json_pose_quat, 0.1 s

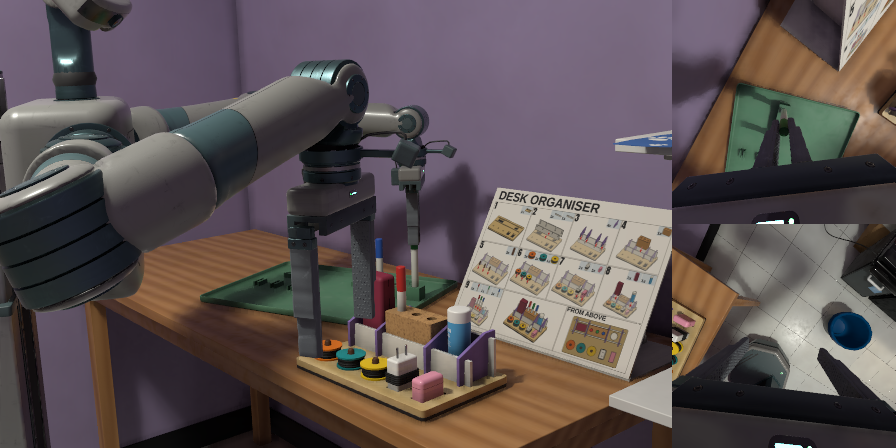R 349 -480 972, 0 0 -100, -63 -78 0, 128. L 714 369 864, 0 -1 -100, -39 -92 0, 15. Base. Camera 158 -1353 1269, 21 96 -20, 97 -22 -4
{"right": {"position": [0.349, -0.480, 0.972], "rotation": [0.000, 0.943, -0.333, 0.002], "gripper": 0.128}, "left": {"position": [0.714, 0.369, 0.864], "rotation": [0.002, 0.980, -0.199, 0.002], "gripper": 0.015}, "base": [0.000, 0.000, 0.000]}

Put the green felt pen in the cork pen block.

{"right": {"position": [0.349, -0.481, 0.972]}, "left": {"position": [0.711, 0.362, 0.903], "rotation": [0.000, 0.980, -0.199, 0.001], "gripper": 0.007}}
